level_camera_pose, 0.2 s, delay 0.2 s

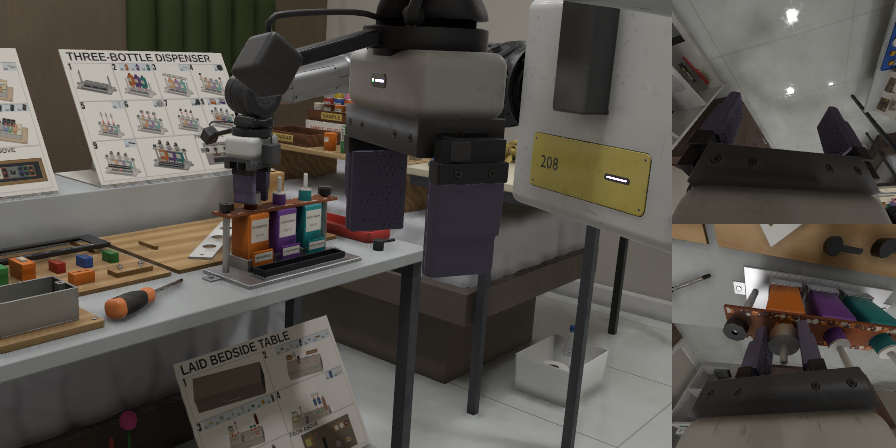R -137 262 1317, 0 100 0, 41 0 91, 33. L 50 106 444, 0 100 0, -38 0 93, 94. Base. Camera 400, 1 23 97, 100 -4 0
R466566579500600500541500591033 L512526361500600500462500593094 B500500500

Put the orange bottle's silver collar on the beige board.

R466565579500600500455500589000
